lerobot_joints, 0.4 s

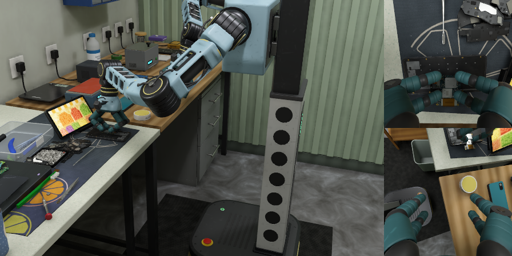R joints 103 15 -111 131 62 -60 135, 310 62 866, 26 33 -91, 96 -21 20, 80, tips 19 -48 131, 19 48 131, -19 48 131, -19 -48 131. L joints 35 45 -46 99 -133 100 38, 462 283 758, 0 17 -98, 100 1 0, 19, tips 19 18 109, 19 -18 109, -19 -17 109, -19 17 109. Torso joints 638. Camera -221 1430 1363, 29 -87 -41, -95 -32 1
{"right_j1.pos": 102.5, "right_j2.pos": 15.0, "right_j3.pos": -111.1, "right_j4.pos": 130.7, "right_j5.pos": 61.9, "right_j6.pos": -59.5, "right_j7.pos": 135.4, "right_grip.pos": 71, "right_thumb_x.pos": 18.6, "right_thumb_y.pos": -48.0, "right_thumb_z.pos": 131.1, "right_index_x.pos": 18.6, "right_index_y.pos": 47.9, "right_index_z.pos": 131.0, "right_middle_x.pos": -18.6, "right_middle_y.pos": 48.2, "right_middle_z.pos": 131.1, "right_ring_x.pos": -18.6, "right_ring_y.pos": -47.9, "right_ring_z.pos": 131.0, "left_j1.pos": 35.2, "left_j2.pos": 44.7, "left_j3.pos": -46.1, "left_j4.pos": 99.1, "left_j5.pos": -133.4, "left_j6.pos": 100.4, "left_j7.pos": 37.7, "left_grip.pos": 17, "left_thumb_x.pos": 18.6, "left_thumb_y.pos": 18.0, "left_thumb_z.pos": 109.1, "left_index_x.pos": 18.6, "left_index_y.pos": -17.5, "left_index_z.pos": 108.7, "left_middle_x.pos": -18.6, "left_middle_y.pos": -17.3, "left_middle_z.pos": 108.8, "left_ring_x.pos": -18.6, "left_ring_y.pos": 17.3, "left_ring_z.pos": 108.9, "t1.pos": 637.9}

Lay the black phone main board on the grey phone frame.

{"right_j1.pos": 102.5, "right_j2.pos": 15.0, "right_j3.pos": -111.1, "right_j4.pos": 130.6, "right_j5.pos": 62.0, "right_j6.pos": -59.5, "right_j7.pos": 135.3, "right_grip.pos": 72, "right_thumb_x.pos": 18.6, "right_thumb_y.pos": -47.9, "right_thumb_z.pos": 130.5, "right_index_x.pos": 18.6, "right_index_y.pos": 48.5, "right_index_z.pos": 130.8, "right_middle_x.pos": -18.6, "right_middle_y.pos": 47.7, "right_middle_z.pos": 131.1, "right_ring_x.pos": -18.6, "right_ring_y.pos": -48.5, "right_ring_z.pos": 130.8, "left_j1.pos": 34.9, "left_j2.pos": 44.6, "left_j3.pos": -46.3, "left_j4.pos": 98.7, "left_j5.pos": -133.7, "left_j6.pos": 99.8, "left_j7.pos": 37.6, "left_grip.pos": 16, "left_thumb_x.pos": 18.6, "left_thumb_y.pos": 15.8, "left_thumb_z.pos": 109.1, "left_index_x.pos": 18.6, "left_index_y.pos": -15.2, "left_index_z.pos": 108.9, "left_middle_x.pos": -18.6, "left_middle_y.pos": -15.6, "left_middle_z.pos": 108.9, "left_ring_x.pos": -18.6, "left_ring_y.pos": 15.1, "left_ring_z.pos": 109.0, "t1.pos": 637.8}
